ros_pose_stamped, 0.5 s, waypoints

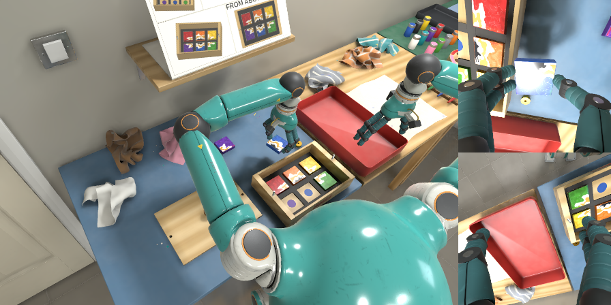R 351 -264 197, 0 0 -100, 0 100 0, 126, tips 0 -75 146, 12 74 147, -12 74 147. L 472 4 97, -1 0 -100, 86 51 -1, 51, tips 0 34 145, 12 -34 147, -12 -34 147. Base. Camera -121 359 862, 60 -19 -78, -26 -97 3
right_pose: {position: {x: 0.3512, y: -0.2639, z: 0.1965}, orientation: {x: 0.000, y: 1.000, z: 0.000, w: 0.001}}
right_gripper: {position: 0.1261}
right_thumb: {thumb_x: 0.0000, thumb_y: -0.0749, thumb_z: 0.1456}
right_index: {index_x: 0.0115, index_y: 0.0736, index_z: 0.1467}
right_middle: {middle_x: -0.0115, middle_y: 0.0736, middle_z: 0.1467}
left_pose: {position: {x: 0.4719, y: 0.0044, z: 0.0974}, orientation: {x: -0.496, y: -0.868, z: 0.002, w: 0.004}}
left_gripper: {position: 0.0514}
left_thumb: {thumb_x: 0.0000, thumb_y: 0.0345, thumb_z: 0.1455}
left_index: {index_x: 0.0115, index_y: -0.0341, index_z: 0.1469}
left_middle: {middle_x: -0.0115, middle_y: -0.0339, middle_z: 0.1467}
base: {forward: 0.0000, left: 0.0000, turn_left: 0.000}

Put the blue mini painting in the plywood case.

left_pose: {position: {x: 0.4157, y: -0.0183, z: 0.1006}, orientation: {x: -0.718, y: -0.696, z: 0.004, w: 0.003}}
left_gripper: {position: 0.0364}
left_thumb: {thumb_x: 0.0000, thumb_y: 0.0242, thumb_z: 0.1438}
left_index: {index_x: 0.0115, index_y: -0.0263, index_z: 0.1458}
left_middle: {middle_x: -0.0115, middle_y: -0.0251, middle_z: 0.1455}
base: {forward: -0.0001, left: -0.0001, turn_left: 0.000}
